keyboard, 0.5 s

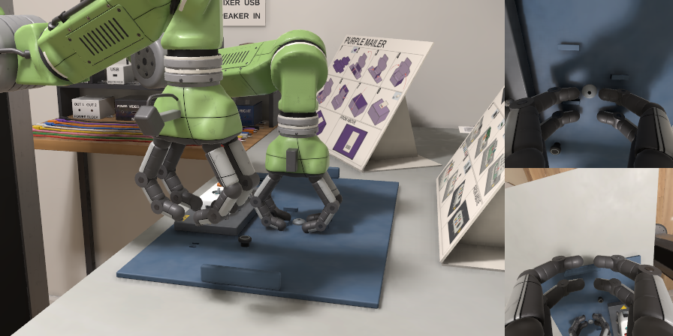R -61 222 632, 0 100 0, -90 0 45, 13, tips 19 -15 131, 18 14 130, -18 14 130, -18 -14 130. L 66 326 879, 0 100 0, 96 0 -26, 24, tips 18 20 130, 18 -20 130, -18 -20 130, -18 20 130. Base. Camera 331, 0 25 97, 100 1 0

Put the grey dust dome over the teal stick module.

R> x1 L> r1 x6 index 0 1 0 middle 0 6 0 ring 0 -6 0
